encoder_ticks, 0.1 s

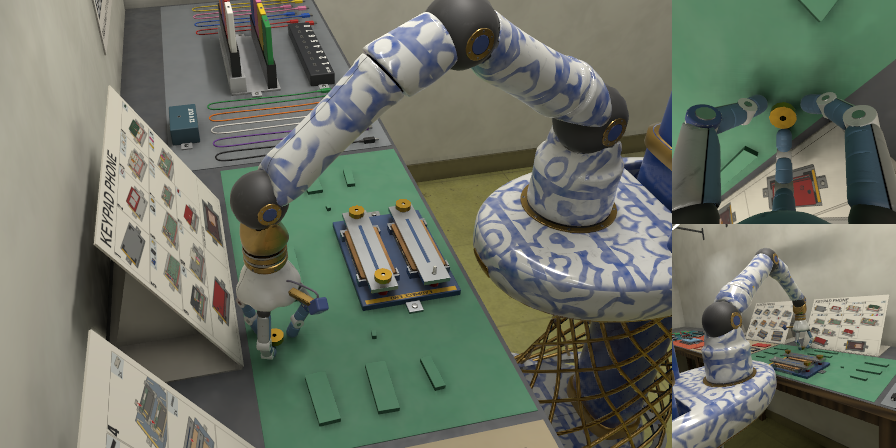R joints -15 48 -2 80 2 53 3, 597 125 16, -1 -1 -100, 99 17 -1, 39, tips 0 -28 146, 24 14 146, -24 14 146. Torso joints 503. Base. Camera 662 822 768, -18 -77 -62, -97 23 -1
1880,2597,2021,2955,2067,2646,2078,39,0,-28,146,24,14,146,-24,14,146,503,0,0,2048

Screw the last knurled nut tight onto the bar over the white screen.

1880,2596,2021,2955,2067,2646,2078,35,0,-25,146,21,12,146,-22,12,146,503,0,0,2048
